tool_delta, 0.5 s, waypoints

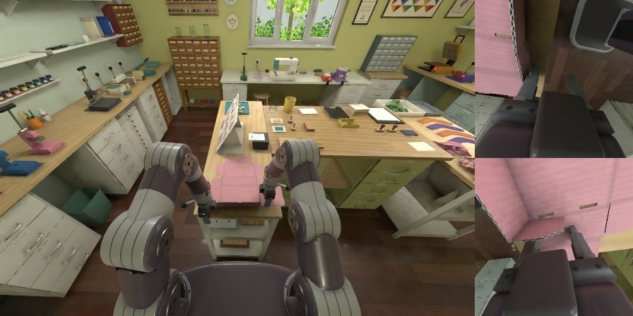R 157 754 458, 0 100 0, 2 0 100, 60. L -142 743 360, 1 100 -1, 0 -1 -100, 57. Base. Camera 769, 0 70 72, 100 0 0

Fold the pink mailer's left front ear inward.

R500501504500500500501 L521440490501499500501 B500500500
